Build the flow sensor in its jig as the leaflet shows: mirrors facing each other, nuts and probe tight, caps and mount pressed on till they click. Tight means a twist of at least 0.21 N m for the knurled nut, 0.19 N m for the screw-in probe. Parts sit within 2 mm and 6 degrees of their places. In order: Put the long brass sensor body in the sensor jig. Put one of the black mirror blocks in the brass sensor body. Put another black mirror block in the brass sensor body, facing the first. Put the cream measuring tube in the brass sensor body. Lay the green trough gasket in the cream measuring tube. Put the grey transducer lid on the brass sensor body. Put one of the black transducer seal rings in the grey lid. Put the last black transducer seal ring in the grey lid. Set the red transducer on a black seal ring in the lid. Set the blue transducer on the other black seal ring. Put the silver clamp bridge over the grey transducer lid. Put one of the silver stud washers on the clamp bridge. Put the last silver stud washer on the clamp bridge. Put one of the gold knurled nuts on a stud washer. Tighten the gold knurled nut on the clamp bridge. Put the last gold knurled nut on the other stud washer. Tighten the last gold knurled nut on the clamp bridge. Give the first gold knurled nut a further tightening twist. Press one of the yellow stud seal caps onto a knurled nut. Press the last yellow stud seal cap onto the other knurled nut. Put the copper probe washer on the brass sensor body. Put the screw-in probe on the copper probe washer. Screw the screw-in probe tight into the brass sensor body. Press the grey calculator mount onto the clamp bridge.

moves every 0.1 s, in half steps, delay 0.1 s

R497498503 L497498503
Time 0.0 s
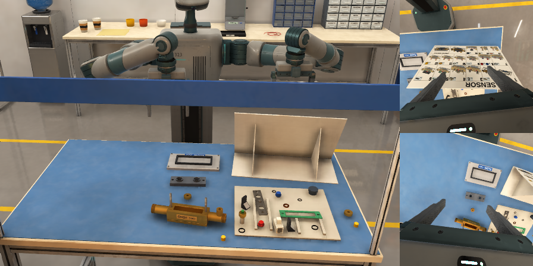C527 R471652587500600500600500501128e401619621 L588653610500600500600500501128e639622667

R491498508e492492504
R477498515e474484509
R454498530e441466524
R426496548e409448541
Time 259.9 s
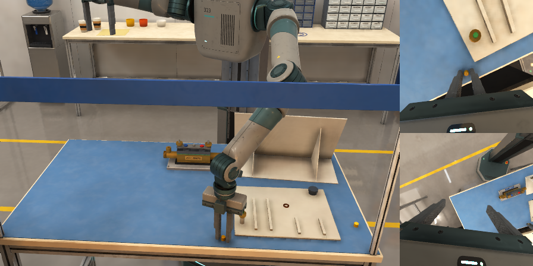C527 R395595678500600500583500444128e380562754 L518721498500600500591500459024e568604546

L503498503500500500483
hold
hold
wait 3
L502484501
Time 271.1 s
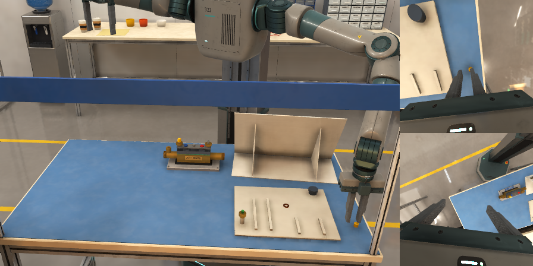C527 R396595678500600500583500444128e380562754 L629716513500600500600500492024e649587569

L507500501500498500500
L503500503
hold
hold
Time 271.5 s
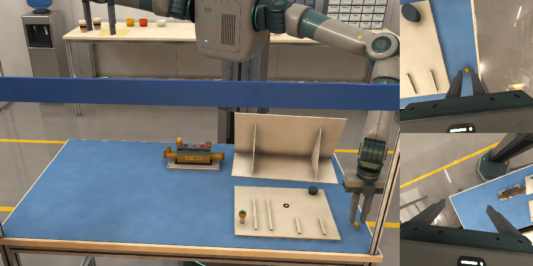C527 R396595678500600500583500444128e380562754 L631716513500600500600500493024e650587569

hold
hold
hold
L497496503
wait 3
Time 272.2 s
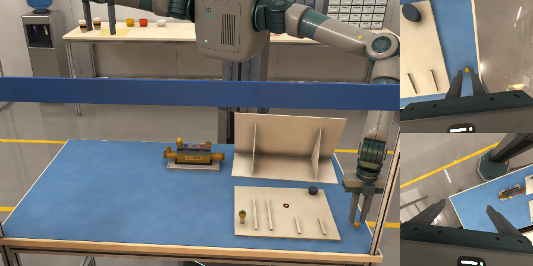C527 R396595678500600500583500444128e380562754 L630716513500600500600500493024e650587569

L501510506
L502520507498500499500
L502526507
L502522504
hold
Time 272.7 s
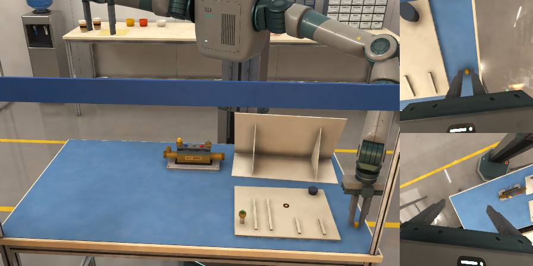C527 R396595678500600500583500444128e380562754 L630719514500600500600500493024e648589568

hold
L500500503
L500498503500500500483
hold
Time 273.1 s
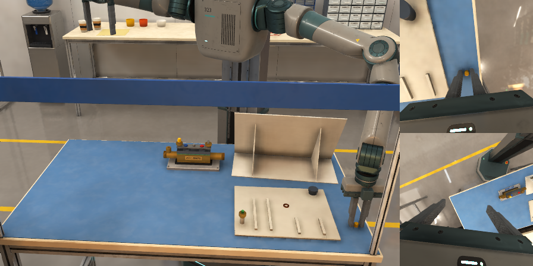C527 R396595678500600500583500444128e380562754 L631721514500600500600500493024e648589568

hold
hold
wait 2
L500484503
L497466503
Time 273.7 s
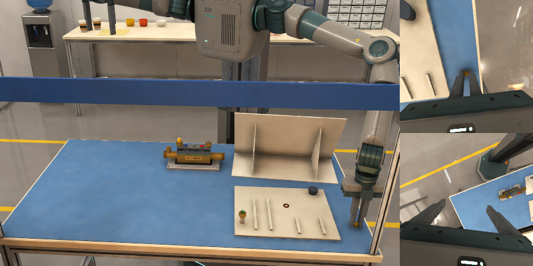C527 R396595678500600500583500444128e380562754 L631720514500600500600500493014e648589568

L489442509
L475426521
L448422540
L424426559
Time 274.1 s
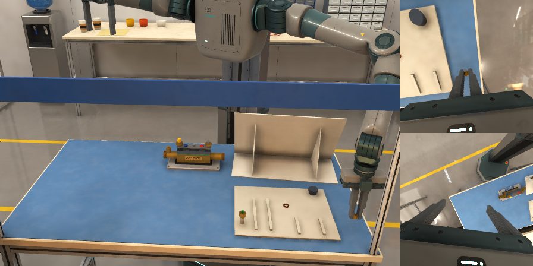C527 R396595678500600500583500444128e380562754 L627710517500600499600500493014e654584573

L404438571
L397448576
L392458579
L392460579
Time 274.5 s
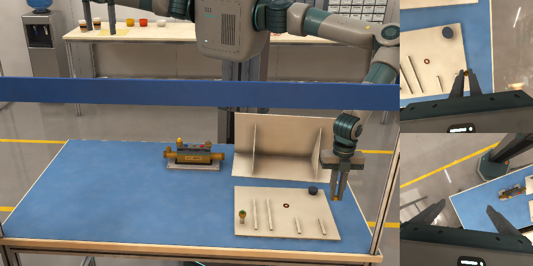C527 R396595678500600500583500444128e380562754 L610700529501600499600499493014e658581576

L392462582e487496484
L392462582e478496476
L392464582e470498470
L392464582e461500462
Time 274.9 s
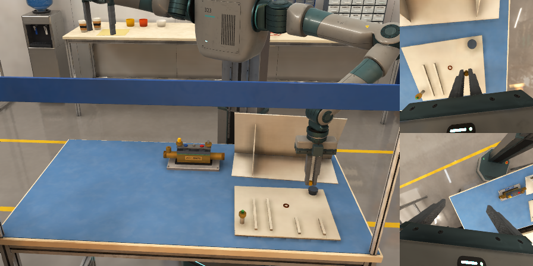C527 R396595678500600500583500444128e380562754 L591694542501600499600499493014e655580573

L392464582
L392464582
L392464582
L392464582502502501500
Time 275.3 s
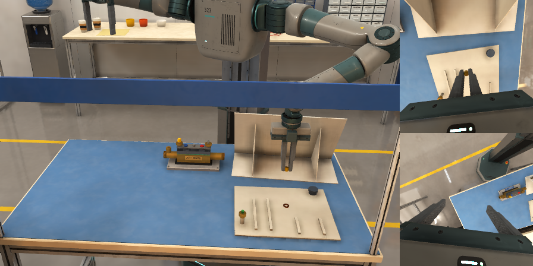C527 R395595678500600500583500444128e380562754 L572688556501600499600499493014e646581565

L392464582e409504437
L394464581
L392462579
L394462581
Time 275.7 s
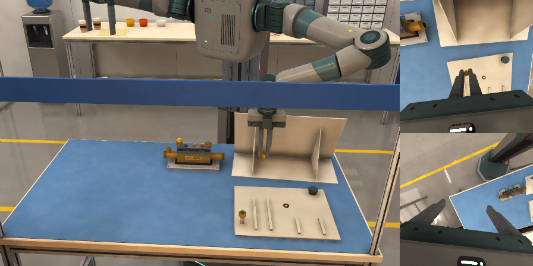C527 R395595678500600500583500444128e380562754 L554682569500600499600500492014e630582555

L392464582
L394466583e356508448
L392468582e341508456
L392470582e339510465
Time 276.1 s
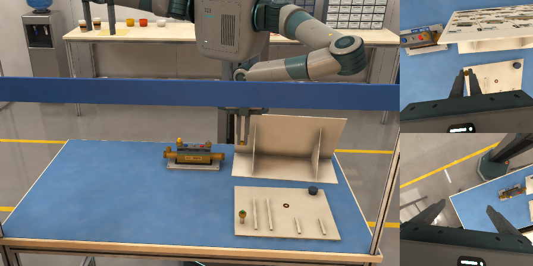C527 R395595678500600500583500444128e380562754 L535676583500600499600499492014e606584545

L393474585e332514477
L396482587e330514488
L400492591
L410502592
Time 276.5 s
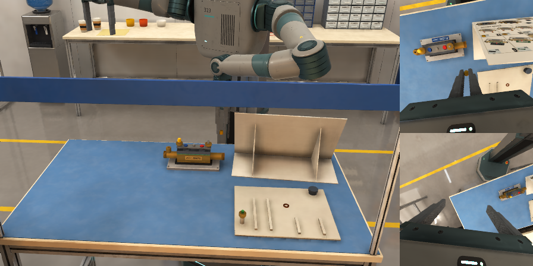C527 R395595678500600500583500444128e380562754 L516673597501600499600499492014e577586542

L434516588
L461528584
L491546573
L512560560
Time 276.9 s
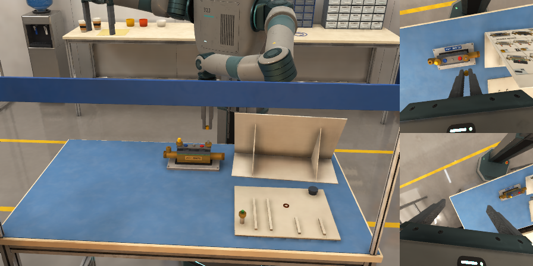C527 R395595678500600500583500444128e380562754 L507677611501600499600499492014e557595546

L518562541
L514554524
L508542512
L505530504
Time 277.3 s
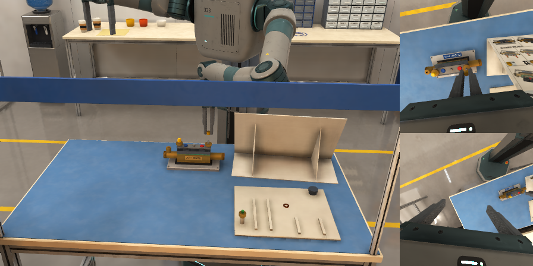C527 R395595678500600500583500444128e380562754 L509687617500600500600500492014e556604549

L503518503
hold
hold
hold
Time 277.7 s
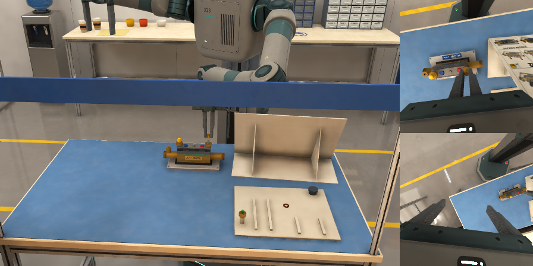C527 R395595678500600500583500444128e380562754 L509690617500600500600500492014e556606549

hold
hold
L506500499e497490497
Le500492497
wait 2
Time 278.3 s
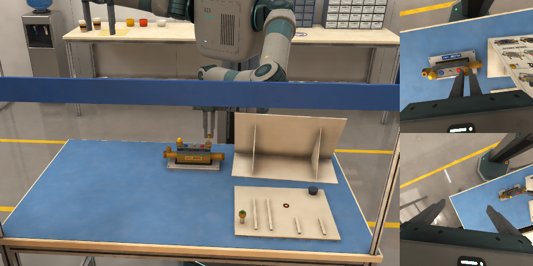C527 R395595678500600500583500444128e380562754 L509690617500600500600500492014e556605549

hold
L503498500
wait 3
L501506498
L499514494
L501518496
L501518496
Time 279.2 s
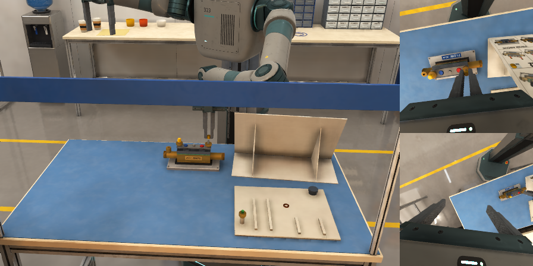C527 R395595678500600500583500444128e380562754 L509691616500600500600500492014e557606549

L503518500
L503520500
L503520503
L503518500
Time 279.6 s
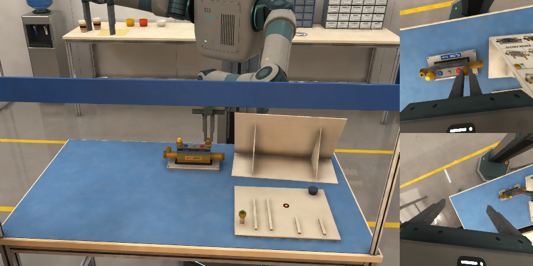C527 R395595678500600500583500444128e380562754 L509695616500600500600500492014e557608550

L503512500
L503512500
hold
hold
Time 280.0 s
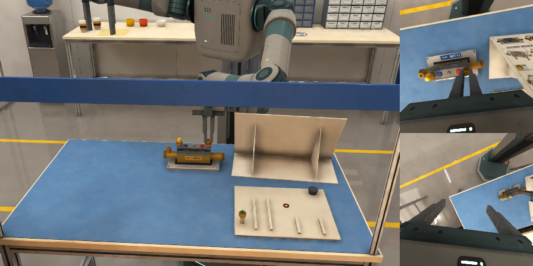C527 R395595678500600500583500444128e380562754 L509695616500600500600500492014e557608550

L503508500
L503504500
L503500500
L503496500
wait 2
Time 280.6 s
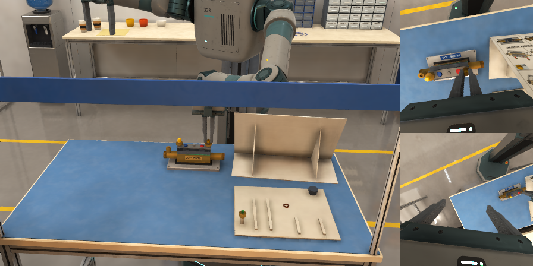C527 R395595678500600500583500444128e380562754 L509695616500600500600500492014e557608550

hold
L503496500500500500515
L503496500500500500507
hold
hold
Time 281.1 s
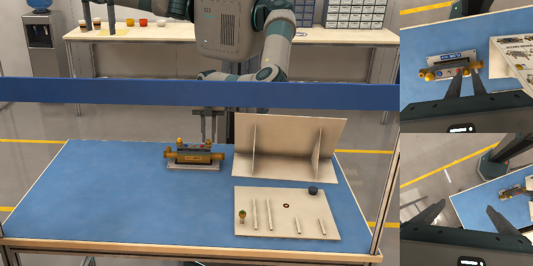C527 R395595678500600500583500444128e380562754 L509695616500600500600500492021e557608549

L504492501
L504478501
L501456496
L497432485
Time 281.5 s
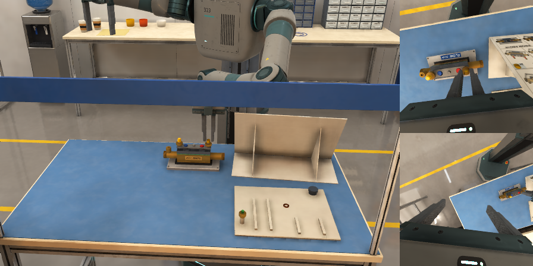C527 R395595678500600500583500444128e380562754 L509691616500600500600500492021e557606549

L492426460
L485438430
L480462402500500500509e552432475
L477488381e558446481
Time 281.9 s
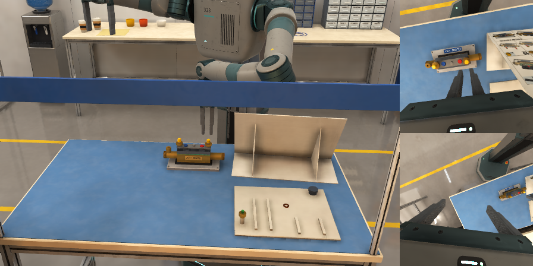C527 R395595678500600500583500444128e380562754 L506681606500600500600500492030e562595545

L479508373e563464484
L487524369e560480490
L506534372e569490492
L530540377e576496496
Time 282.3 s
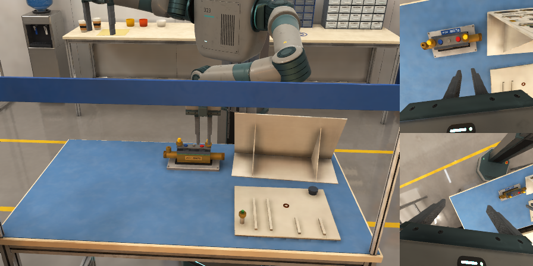C527 R395595678500600500583500444128e380562754 L503684584501600500600499492030e573590543

L557544388e589502499
L581546401e598506504
L596546413e606504508
L608546426e609504513
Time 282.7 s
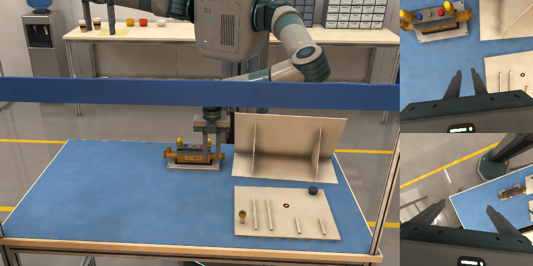C527 R395595678500600500583500444128e380562754 L515692566500600500600500492030e589590543

L615544437e610506519
L619544445e607500522
L622546451
L622546454
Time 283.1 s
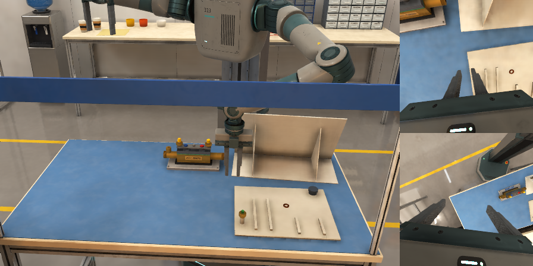C527 R395595678500600500583500444128e380563754 L534700556500600500600500492030e608591547

L623546452
L622546454
L622544454
L618544455
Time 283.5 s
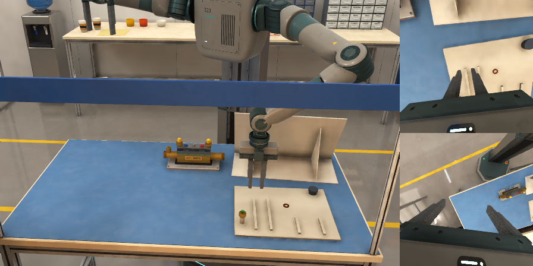C527 R395595678500600500583500444128e380563754 L555708547500600500600500492030e624591553

L608540458e555496528
L592534465e542494522
L573526472
L555518481
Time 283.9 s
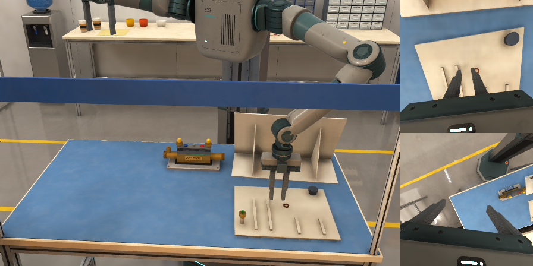C527 R396595678500600500583500444128e380562754 L572715541500600500600500492030e633590558

L536512488
L521506494
L511502496
hold
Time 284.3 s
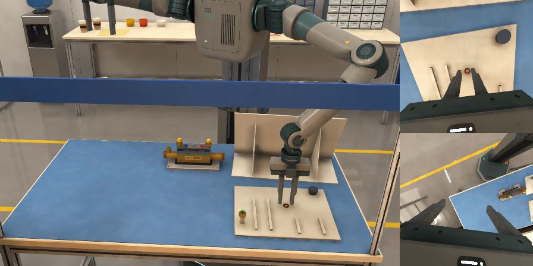C527 R395595678500600500583500444128e380562754 L577716539500600500600500492030e635590559

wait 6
L500498503
hold
hold
L502508504
L503516505
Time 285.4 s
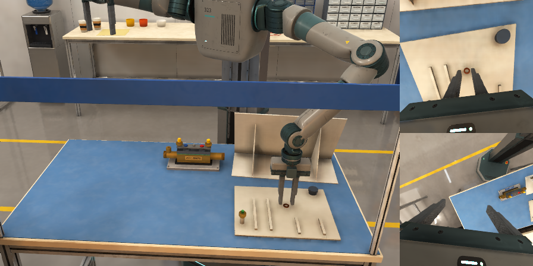C527 R395595678500600500583500444128e380562754 L577716539500600500600500492030e635591559

L502520504499500502500
L500516503
L500510503
hold
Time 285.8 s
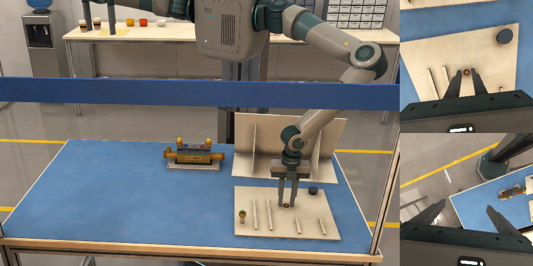C527 R395595678500600500583500444128e380562754 L577720539500600500600500492030e634592559

hold
L502500501500500500487
hold
hold
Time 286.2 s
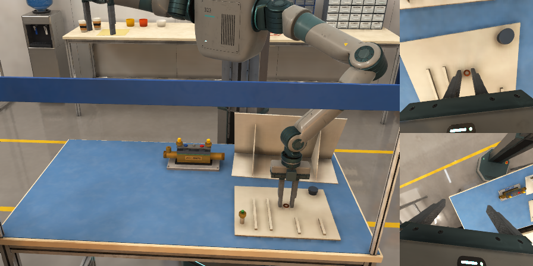C527 R395595678500600500583500444128e380562754 L577720539500600500600500492020e634592559

hold
L502500501500500500496
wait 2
L500484500
L496470502
L477452509
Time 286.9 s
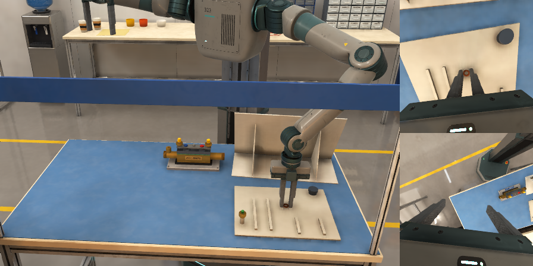C527 R395595678500600500583500444128e380562754 L577719539500600500600500492020e635591559

L452444520
L420446530
L394456539e439498464
L379466545e418506458
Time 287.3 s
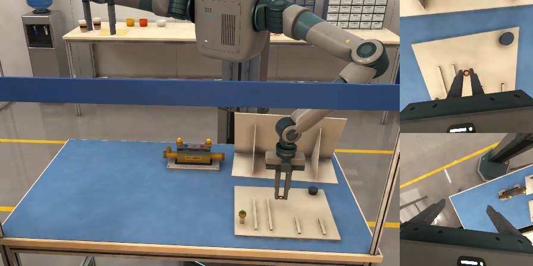C527 R396595678500600500583500444128e380562754 L568710543500600499600500492020e631590556

L372472547e404512456
L370474550502500501500e401512459
L371476548e393516463
L371476551e388514466
